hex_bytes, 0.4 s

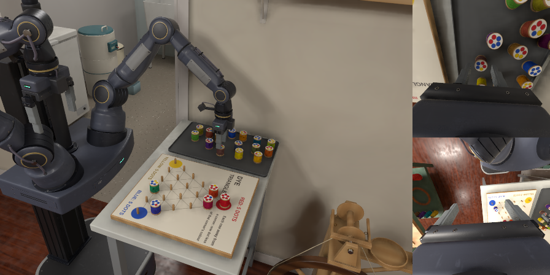R -368 420 717, 0 100 0, 35 0 94, 110. L 87 728 1081, 0 100 0, 38 0 93, 46. Base. Camera 791, 2 55 84, 100 -4 0

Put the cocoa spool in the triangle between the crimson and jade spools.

8008008008008008000008018008E780080080094A800800800
